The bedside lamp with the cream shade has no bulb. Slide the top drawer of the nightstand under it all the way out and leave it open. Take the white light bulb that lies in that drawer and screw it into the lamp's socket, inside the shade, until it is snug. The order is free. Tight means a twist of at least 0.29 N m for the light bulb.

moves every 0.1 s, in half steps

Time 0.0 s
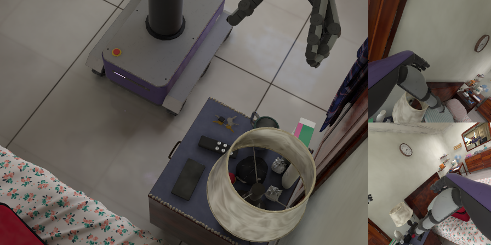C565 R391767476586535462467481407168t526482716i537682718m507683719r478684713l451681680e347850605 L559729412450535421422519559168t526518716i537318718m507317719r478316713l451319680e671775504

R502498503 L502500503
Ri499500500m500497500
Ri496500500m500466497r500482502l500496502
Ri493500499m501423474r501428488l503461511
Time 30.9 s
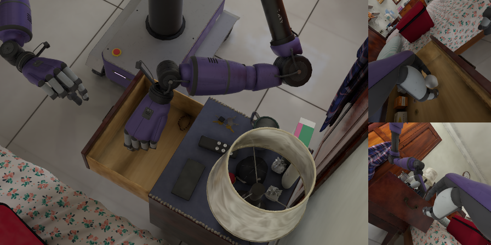C565 R417939481565551443545414475013t526554718i537610719m503576630r483570616l463569604e346914644 L478956447500600500554500584045t526467718i526368719m511424630r483430616l462432604e619890491

Lt500494500l501500500
Lt500493500
Lt500493500i500504500
Lt500494500i500504500
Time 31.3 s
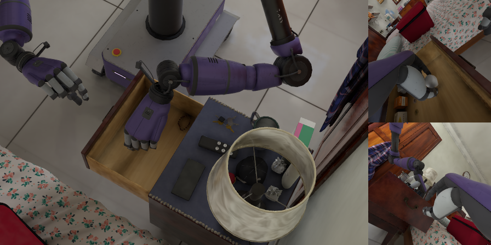C565 R417939481565551443545414475013t526554718i537610719m503576630r483570616l463569604e346914644 L478956447500600500554500584036t526460718i527372719m511424630r483430616l463432604e619890491

Lt500494500
Lt500493500i500504500
Lt500496500i500502500m500500499r500500499
Lt500491498i500508498m500500496r500499496l500500497
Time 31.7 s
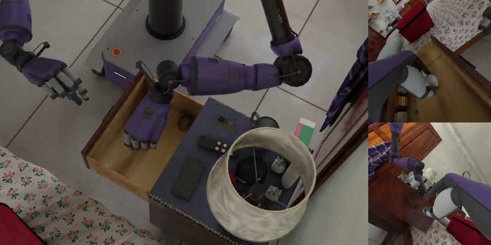C565 R417939481565551443545414475013t526554718i537610719m503576630r483570616l463569604e346914644 L478955447500600500554500584030t526455718i527374720m511424630r483430616l463432604e619890491

Lt501486496i501515497m500501494r500500495l501499495
Lt501485496i501516497m500501494r500500495
Lm500500494r500500495l502499496
Lm500500494r500499495l501499496
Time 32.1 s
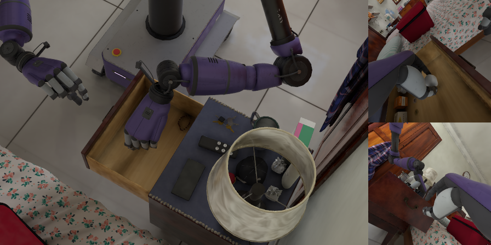C565 R417939481565551443545414475013t526554718i537610719m503576630r483570616l463569604e346914644 L478956447500600500554500584028t526454717i526375719m511425623r483429610l463431599e619890491

Lm500500495r500499495l501499496
Lm500500495r500499495l500499496
Lm500500495r499499495l500499496
Lt501485497m500500495r499499495l500499496
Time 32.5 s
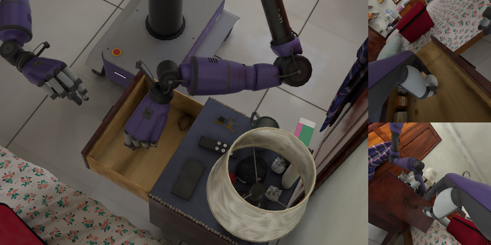C565 R417939481565551443545414475013t526554718i537610719m503576630r483570616l463569604e346914644 L478956447500600500554500584028t526454717i526375719m511424616r483429604l463429594e619890491

Lm500499495r499499495l500499496
hold
Lm500498497r500498498l500499498
hold
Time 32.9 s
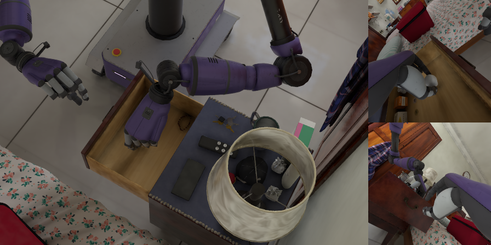C565 R417939481565551443545414475013t526554718i537610719m503576630r483570616l463569604e346914644 L478956447500600500554500584029t526454717i526375719m511422610r483427599l462427590e619890491

Lm500498499r499497499l500499499
hold
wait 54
Lt500485497r500499499
hold
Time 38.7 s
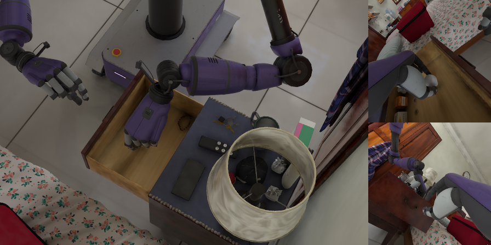C565 R417939481565551443545414475013t526554718i537610719m503576630r483570616l463569604e346914644 L478956447500600500554500584030t526454717i526375719m511421610r482425598l461427589e619890491

hold
hold
hold
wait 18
L501482502
